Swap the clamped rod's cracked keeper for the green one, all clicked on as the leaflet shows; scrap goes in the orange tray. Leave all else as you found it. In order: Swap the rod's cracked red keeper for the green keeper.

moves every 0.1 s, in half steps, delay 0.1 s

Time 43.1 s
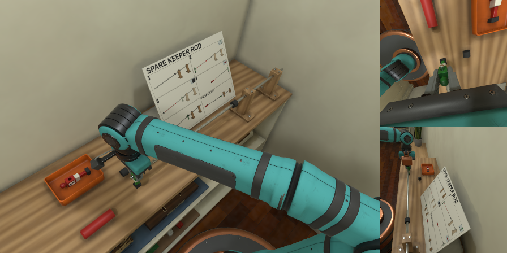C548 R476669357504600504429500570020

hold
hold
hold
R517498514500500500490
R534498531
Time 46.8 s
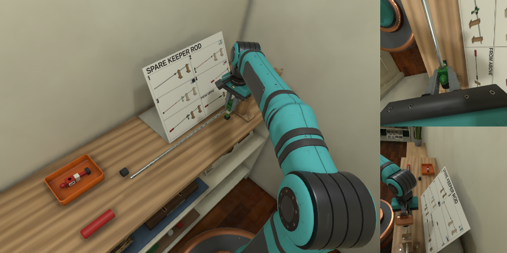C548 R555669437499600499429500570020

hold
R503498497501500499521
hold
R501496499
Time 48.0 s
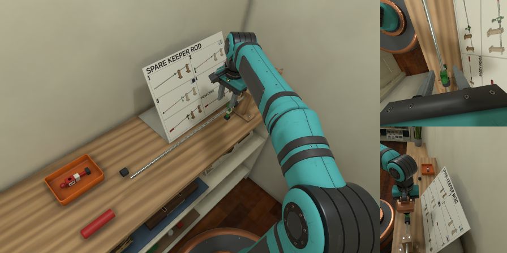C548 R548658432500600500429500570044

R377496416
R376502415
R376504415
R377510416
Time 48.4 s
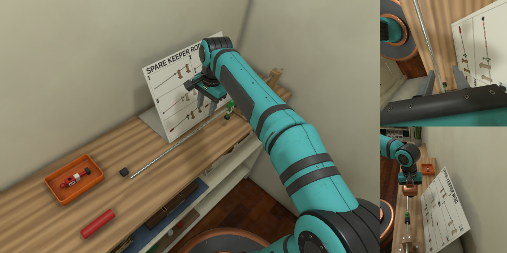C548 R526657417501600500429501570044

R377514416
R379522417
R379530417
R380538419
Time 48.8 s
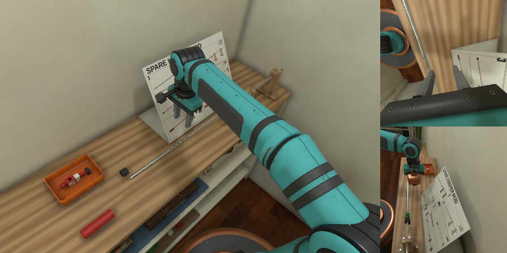C548 R506660404501600500429500570044

R383544419
R384548420
R384550420
R384554420
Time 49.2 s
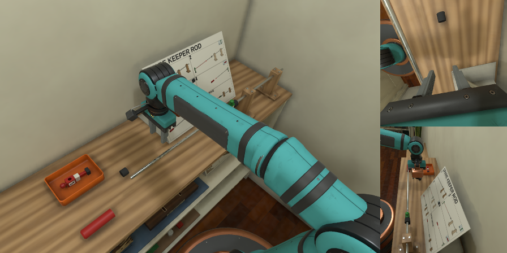C548 R487667391501600500429500570044

R387556423
R397558430
R411560439
R435562454
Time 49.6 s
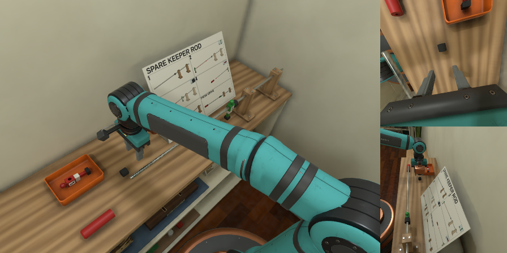C548 R469676380501600500429500570044

R458558469
R479542484
hold
hold
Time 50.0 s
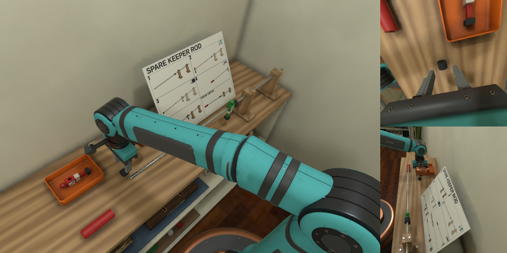C548 R462685375501600500429500570044

hold
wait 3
R499498499
hold
hold
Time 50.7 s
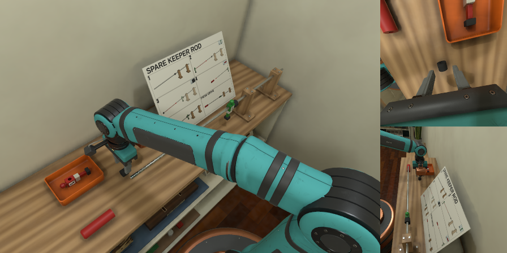C548 R462686375500600500429500570044

R501498499
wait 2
R504514496
R506528494
R506536494
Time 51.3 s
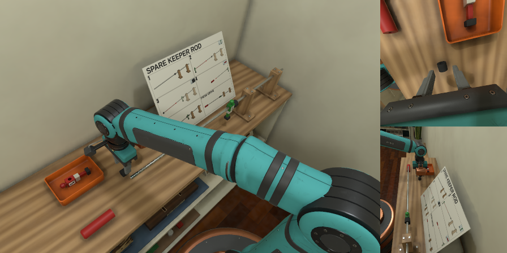C548 R462687374500600500429500570044

R504536496
R503534497
R501532499
R501522499
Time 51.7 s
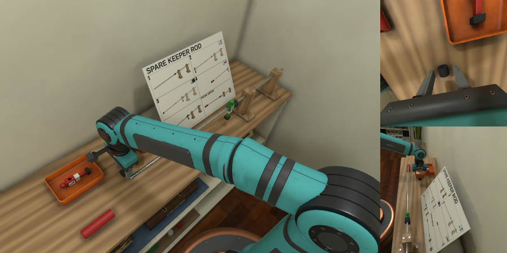C548 R462693374500600500429500570044

hold
hold
hold
hold
R501498499500500500460
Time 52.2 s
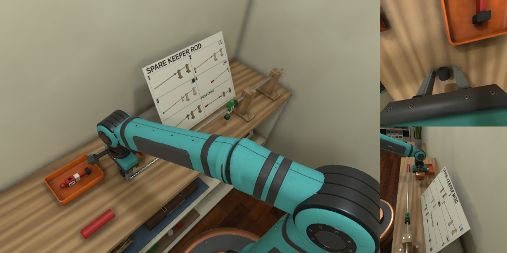C548 R462695374500600500429500570044

R501498499500500500460
R501498499500500500468
hold
R501484499
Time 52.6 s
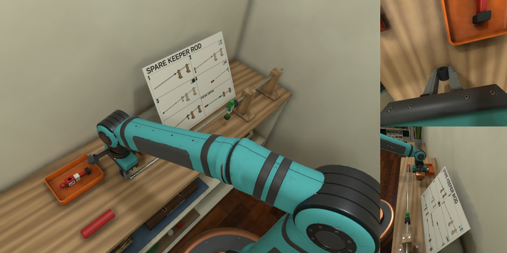C548 R462695374500600500429500570023

R501462496
R497434486
R492410469
R487398450
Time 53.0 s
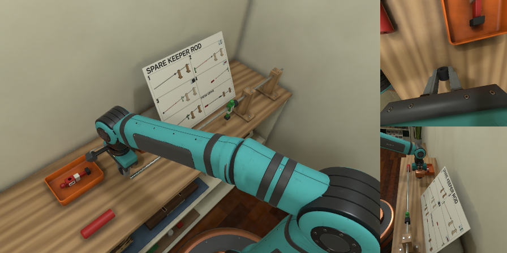C548 R462689373500600500429500570023

R485396433
R492408421
R502426411
R522452411
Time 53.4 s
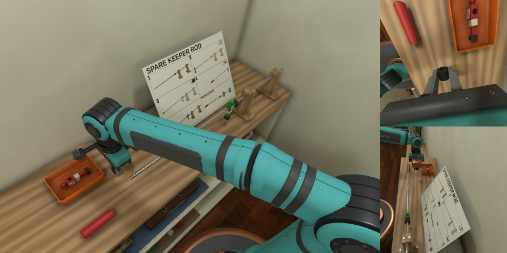C548 R460673362500600500429500570023

R540476418
R550494442
R551500472
R541502496
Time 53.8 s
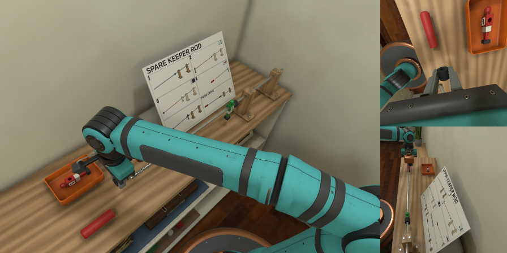C548 R465669350500600500429500570023

R525500503500500500500
hold
hold
R503498500
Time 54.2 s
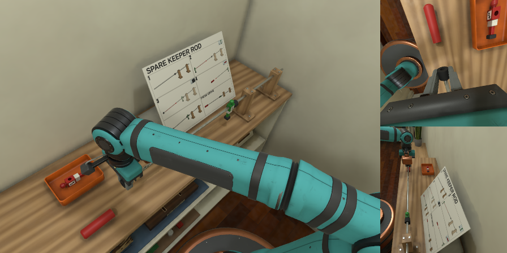C548 R469670350500600500429500570023

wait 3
R503498500
R506498503
R508498506
R510498507
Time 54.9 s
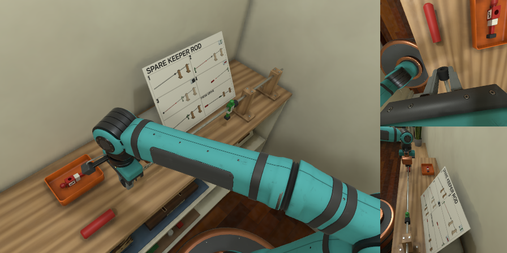C548 R470670351500600500429500570023

R511498509
R511498509
R510498507
hold
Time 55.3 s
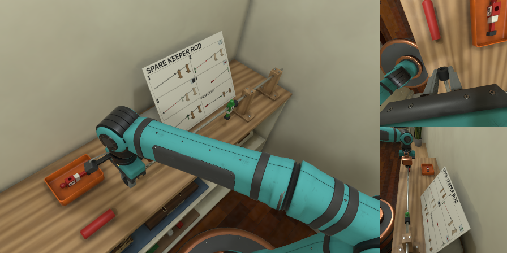C548 R471670352500600500429500570023

hold
hold
hold
R518498516
R538498536
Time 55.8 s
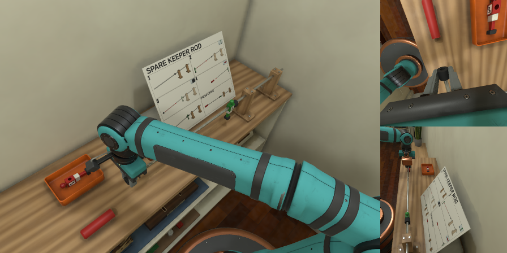C548 R472670353500600500429500570023

R565498563
R584498582
R598498597
R604498602
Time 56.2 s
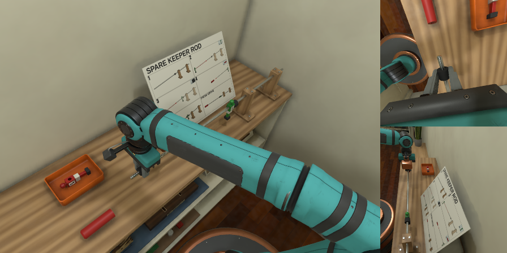C548 R482670363499600499429500570023

R607498605
R608498607
R608498607
R610498605
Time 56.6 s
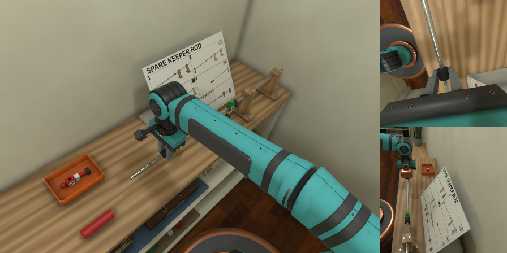C548 R496670378499600499429500570023

R610498605
R608498607
R608498607
R608498607
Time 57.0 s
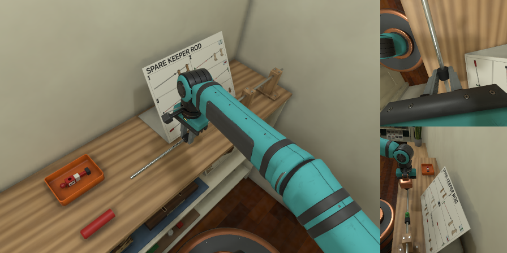C548 R516670397499600499429500570023

R608498607
R608498607
R608498607
R606498604
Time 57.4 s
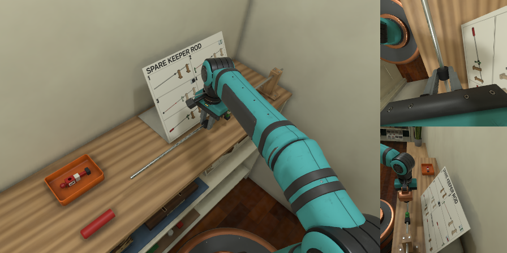C548 R533669414499600499429500570024

R594498592
R579498577
R559498557
R542500540
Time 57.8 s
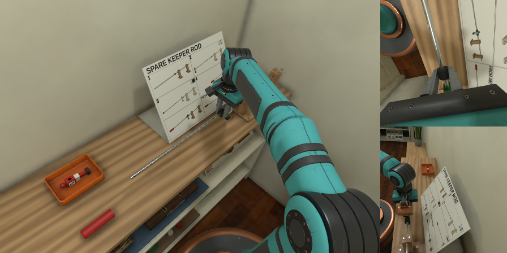C548 R547669429499600500429500570024

R530498527
R521498518
R515498513
hold
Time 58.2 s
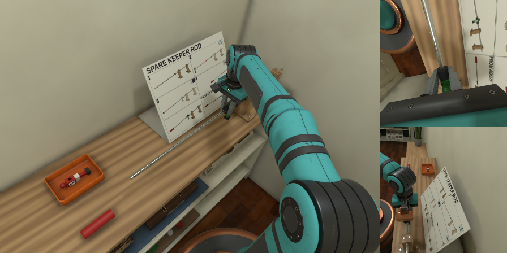C548 R551669433499600499429500570023

hold
hold
hold
hold
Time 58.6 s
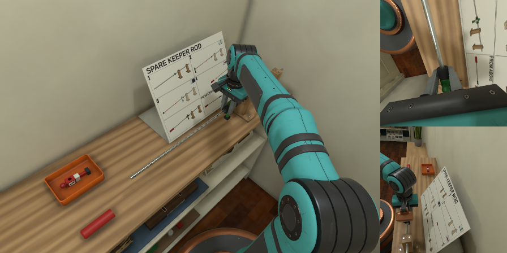C548 R551669433499600499429500570024

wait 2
R506498503
R499498496
hold
R499498496
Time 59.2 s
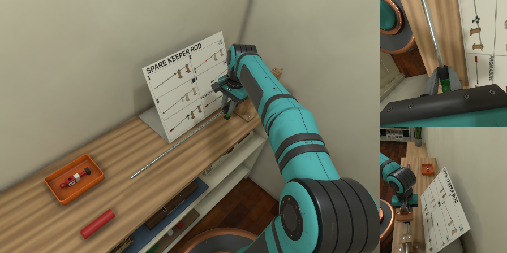C548 R551669433499600499429500570023

hold
hold
R501498496501500499517
R501498499
hold
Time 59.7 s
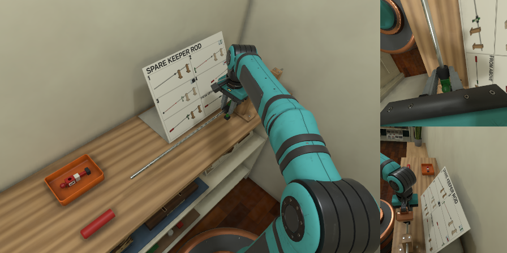C548 R551669433500600499429500570038

R500492500
R500470497
R494444491500500500508
R476434473
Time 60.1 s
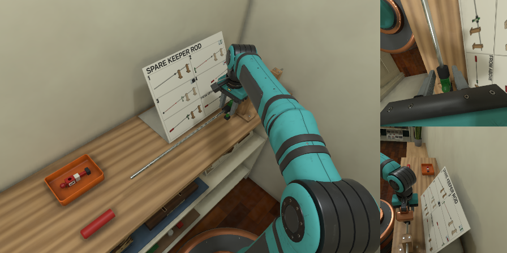C548 R551668433500600500429500570040

R454440450
R428458425
R411474408
R401490398
